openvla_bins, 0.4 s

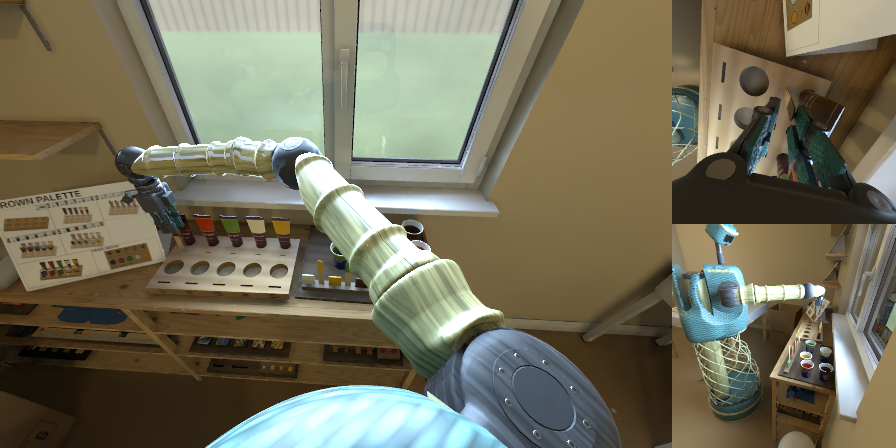R -547 6 856, 1 75 66, 5 -66 75, 22. Base. Head -37 42. Camera 741, 0 -74 -67

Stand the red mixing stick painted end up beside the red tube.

167 111 102 128 128 128 50 128 128 128 128 128
